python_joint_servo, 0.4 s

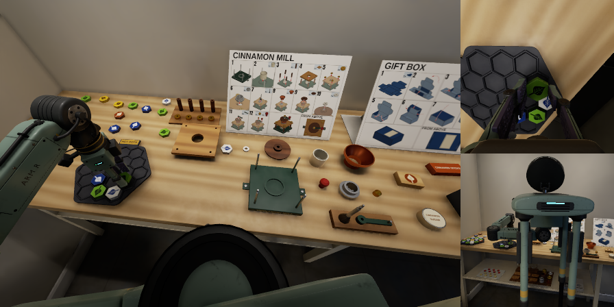R joints -95 90 80 114 -94 -100 54, 576 273 57, 0 0 -100, -96 -27 0, 39. Torso joints 618. Base. Head -10 52. Camera 230 -13 541, 61 -11 -79, -17 -98 0
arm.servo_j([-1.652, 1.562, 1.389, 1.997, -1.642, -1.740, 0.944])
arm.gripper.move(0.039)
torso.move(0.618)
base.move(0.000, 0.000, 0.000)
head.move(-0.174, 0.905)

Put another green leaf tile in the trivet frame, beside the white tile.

arm.servo_j([-1.658, 1.554, 1.426, 2.012, -1.613, -1.711, 0.947])
arm.gripper.move(0.030)
torso.move(0.617)
